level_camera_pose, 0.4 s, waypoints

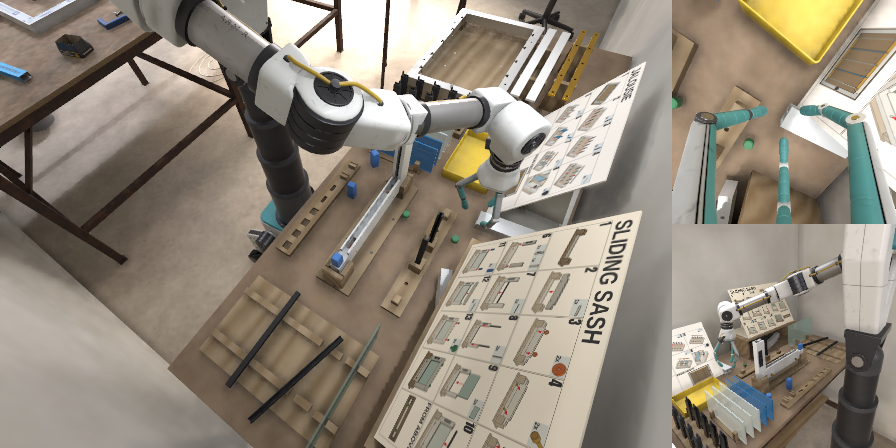R 325 733 455, 8 100 4, 87 -5 -48, 57, tips 0 -35 199, 30 17 200, -30 17 199. Base. Camera 1590, -6 86 51, 100 7 0
R581683364508600504587495452057t500500500i500500500m500500500 B500500500

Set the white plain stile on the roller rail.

R581693364507600504588496452057
